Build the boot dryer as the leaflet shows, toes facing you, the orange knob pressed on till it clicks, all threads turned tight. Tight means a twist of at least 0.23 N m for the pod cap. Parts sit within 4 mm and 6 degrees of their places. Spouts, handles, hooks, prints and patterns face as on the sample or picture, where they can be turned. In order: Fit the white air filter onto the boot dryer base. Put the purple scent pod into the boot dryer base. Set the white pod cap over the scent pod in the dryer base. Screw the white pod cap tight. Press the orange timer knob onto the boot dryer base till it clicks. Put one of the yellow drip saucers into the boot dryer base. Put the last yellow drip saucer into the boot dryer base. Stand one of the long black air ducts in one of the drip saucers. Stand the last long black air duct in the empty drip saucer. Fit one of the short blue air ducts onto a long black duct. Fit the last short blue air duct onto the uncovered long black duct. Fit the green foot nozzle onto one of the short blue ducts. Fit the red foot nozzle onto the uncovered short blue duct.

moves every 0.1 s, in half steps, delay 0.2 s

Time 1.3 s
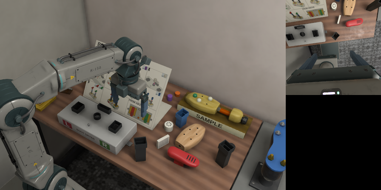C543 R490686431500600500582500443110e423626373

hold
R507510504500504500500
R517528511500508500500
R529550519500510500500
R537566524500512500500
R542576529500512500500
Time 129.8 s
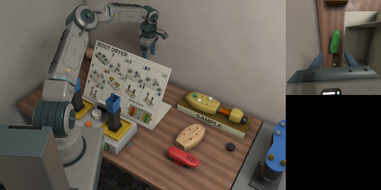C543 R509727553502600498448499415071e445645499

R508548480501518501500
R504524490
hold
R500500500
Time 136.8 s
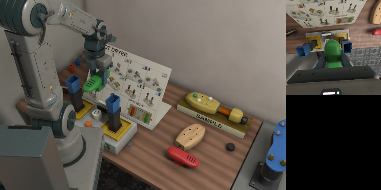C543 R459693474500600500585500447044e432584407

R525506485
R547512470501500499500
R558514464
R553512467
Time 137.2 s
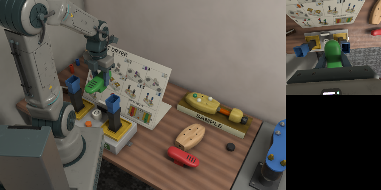C543 R464694471500600500584500447044e432584407

R538516478
R521518487
R508516494
R501512499
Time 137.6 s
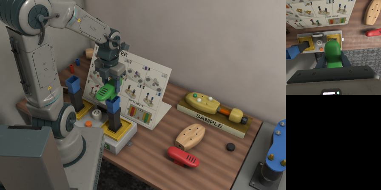C543 R472697466500600500585500447044e433584408

R500512500
R501512501
R500514500
R500518500
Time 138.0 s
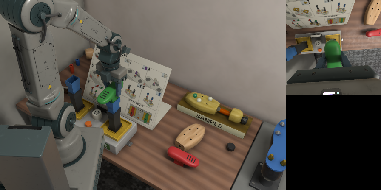C543 R472700466500600500584500447044e434584411

R500526500
R500530500
R500534500
R500536500
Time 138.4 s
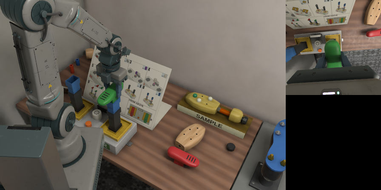C543 R472702466500600500584500446044e435584413

R500534500
R500530500
R500518500
R500510500
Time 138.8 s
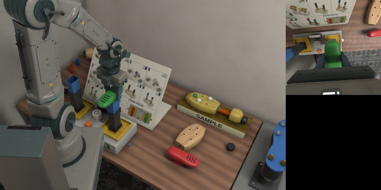C543 R472705466500600500584500446044e435584416

R500508500
hold
hold
R500504500500500500515
R499500501
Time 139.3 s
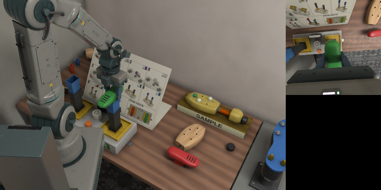C543 R472705466500600500584500446044e435584415

hold
hold
hold
R501500501
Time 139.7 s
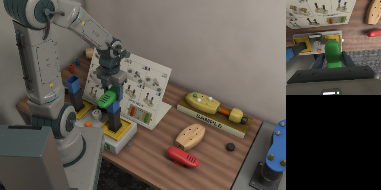C543 R472705466500600500584500446059e435584415

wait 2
R500476500
R500450500
R503428497500490500500
R508422494500478500500
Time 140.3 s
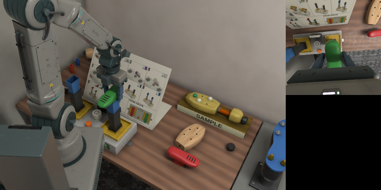C543 R472701466501600501584500446059e434584410

R529432486500470500500
R550454476500466500500
R564492470500464500500
R570526467500462500500
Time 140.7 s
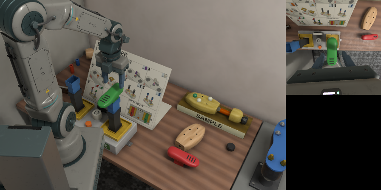C543 R477686464501600501592500462059e432584400

R568544468500462500500
R564552470499462499500
R561556470499462499500
R560558469500462500512
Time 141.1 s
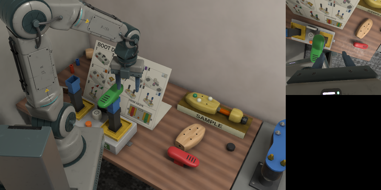C543 R490690457500600501599500486059e435584407

R560560469500464500500
R559560470499462499500
R557560472500462497500
R557558472501462499500
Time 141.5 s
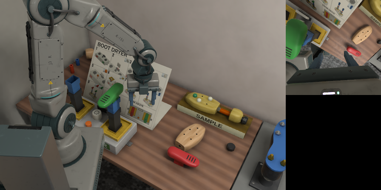C543 R504704450499600500599501517071e446587430

R559558470500462500500
R560560472500462500500
R560560472501462499500
R559558470500462497500
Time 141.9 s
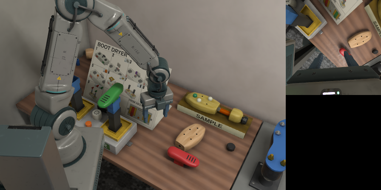C543 R516716444499600500591500540071e457591438

R557558472499462499500
R556558473500462500500
R553552473500462500500
R546546475501464499500
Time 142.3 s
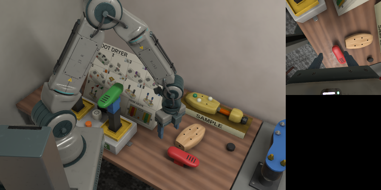C543 R530730438499600500574501567071e480603440

R535534484501464499500
R524524489501466499500e533516465
R513512495500478497500e519506471
hold
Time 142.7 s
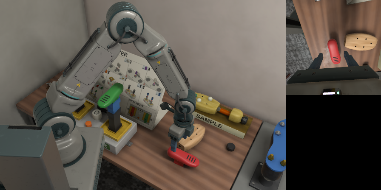C543 R539739433499600500555500583071e489608437

hold
R500500500500500500500
hold
R499502499
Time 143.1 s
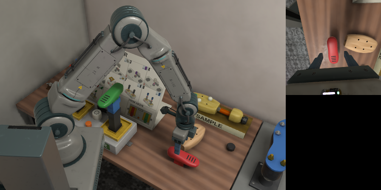C543 R540741433501600500547500588071e491609433

R499518499
R499534499e524520487
R500542497e531524479
R500542497500502500500e531526482
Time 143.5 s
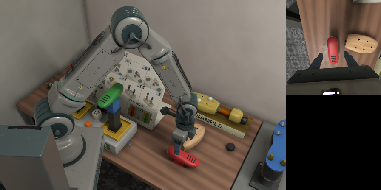C543 R540743432500600500547500588071e494611432

R500544500e531528491
R499546501
R500540500
R500532500
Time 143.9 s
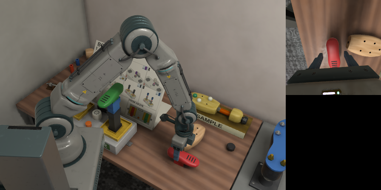C543 R540753432500600500548500588071e501617430

R500522500
R500514500500500500469
R500508500
hold
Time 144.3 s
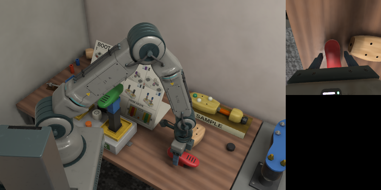C543 R540759432500600500548500588071e503620430

R500502500
hold
R500502500500500500495
hold
R500498500
R496480502500504500500
R490454505500508500500
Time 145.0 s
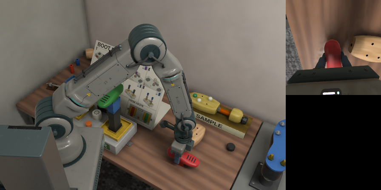C543 R540760432500600500548500588043e504621430

R473432513500518500500
R458422524500528500500
R450418530500532500500
R446416528499532501500
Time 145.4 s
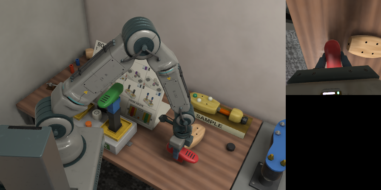C543 R536749434500600500556500583043e493610432

R446414528499532501500
R447414530500532500500
R447414530500532500500
R447414530500532503500
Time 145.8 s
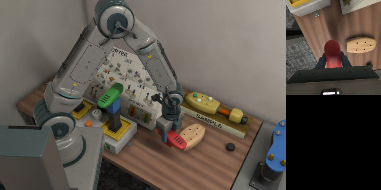C543 R525730440501600500575500567043e473597435

R447414530500532503500
R447416530499532501500
R446416531500532500500
R444416533500532500500
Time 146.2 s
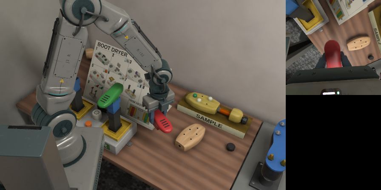C543 R513711447500600500588500547043e453588429

R443420534500532500500
R440422534499532501500
R434428537500534503500
R432434540501534501500
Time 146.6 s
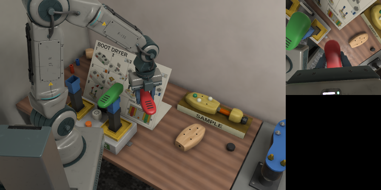C543 R500693454501600500597499524043e437584415

R425446544500532500500
R416458547499532501500
R412476549499532501500
R409492549501532501500
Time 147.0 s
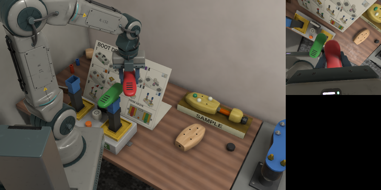C543 R487681462501600500600499503043e430584406

R409508549501534501500
R409520549501534501500
R411534548500532500500
R413540545500532500500
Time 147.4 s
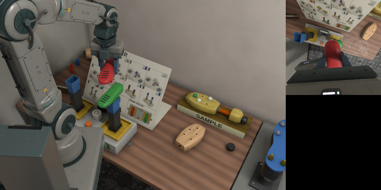C543 R465679473501600500597499475043e427584403

R420544540501534501500
R430544536501532501500
R446538528500520503500
R462528519500508503500
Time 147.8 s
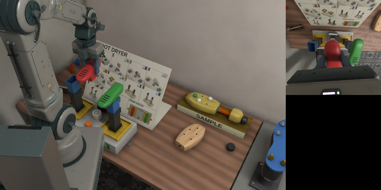C543 R447688483501600500588499452043e429584411

R482514510501504501500
R494504503
hold
hold
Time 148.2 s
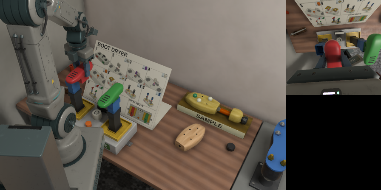C543 R440693486500600500584500446043e430584415

R478506515
R454512528501500499500
R444514535
R449514534
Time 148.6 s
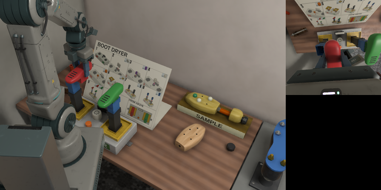C543 R436694488500600500584500446043e430584418

R464518524
R481518512
R493516504
R500512500
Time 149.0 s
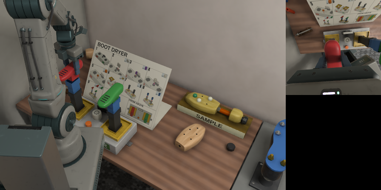C543 R427697494501600500584500446043e431585425

R501512499501502499500
R500512500
R500514500500500500500
R500520500
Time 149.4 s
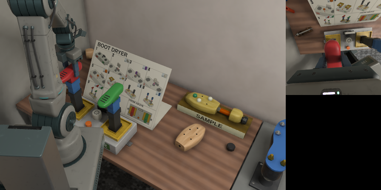C543 R426700495501600501584500446043e431585427

R500526500
R501532499
R501538499
R501540499
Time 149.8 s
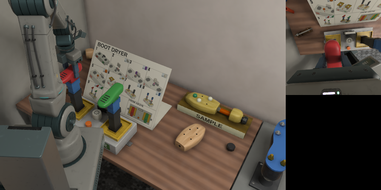C543 R426701495501600501584500446043e432585428

R501538499
R501534499
R501520499
R501512499
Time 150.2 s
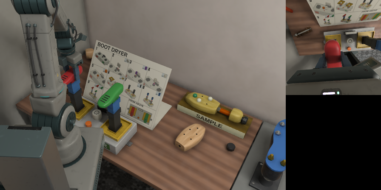C543 R426705495501600501584500446044e432586431

R501510499
hold
hold
R501506499500500500515
R501502499
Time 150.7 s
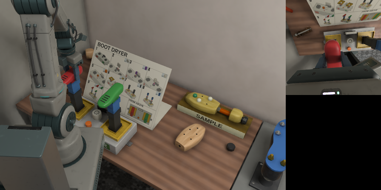C543 R426705495501600501584500446043e432586430

R500496500
R500496500
hold
hold
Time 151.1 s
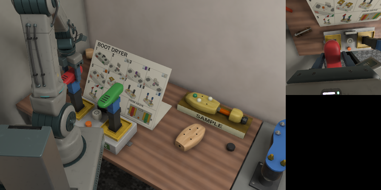C543 R426705494500600501584500446058e432586430

hold
hold
R500484500
R500466500500500500532
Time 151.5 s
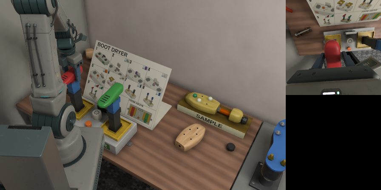C543 R426705495501600501584500446058e432585430

R500448500
R500436500
R501428501
R500430500
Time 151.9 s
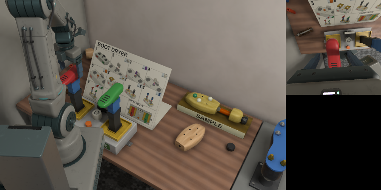C543 R426694495501600502584500446090e430584422

R500444500
R500462500
R501480501
hold
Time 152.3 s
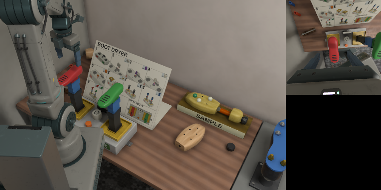C543 R426682494501600502584500446090e429584415

R500500500
hold
hold
hold
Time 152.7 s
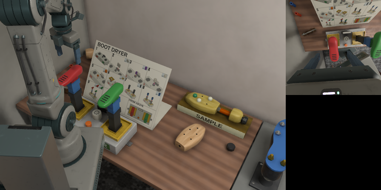C543 R427681495501600501584500446090e429584415

hold
hold
hold
hold
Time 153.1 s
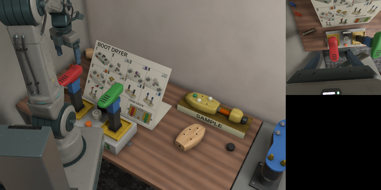C543 R426681495501600501584500446090e429584415

hold
hold
hold
hold
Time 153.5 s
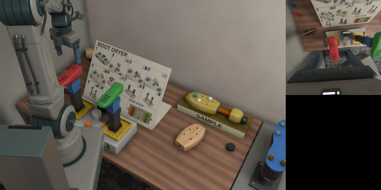C543 R426681495501600501584500446090e429584415

done
